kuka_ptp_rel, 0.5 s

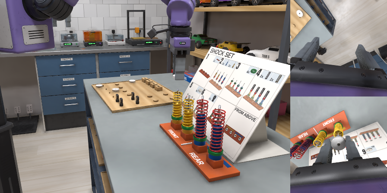R joints 154 29 -72 107 38 -49 -22, 184 -651 1024, 0 1 -100, 85 52 1, 36. L joints 155 13 23 102 -4 -72 49, 490 166 1153, 0 0 -100, 0 100 0, 94. Torso joints 837. Base. Camera -593 -950 1220, 83 45 -31, 48 -88 0

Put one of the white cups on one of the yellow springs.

R: PTP_REL {A1 -1.65, A2 4.42, A3 2.43, A4 -0.60, A5 -0.64, A6 5.11, A7 -2.08}
R: GRIP(25.8)
L: PTP_REL {A1 0.02, A2 0.10, A3 -0.06, A4 0.05, A5 -0.05, A6 0.03, A7 -0.07}
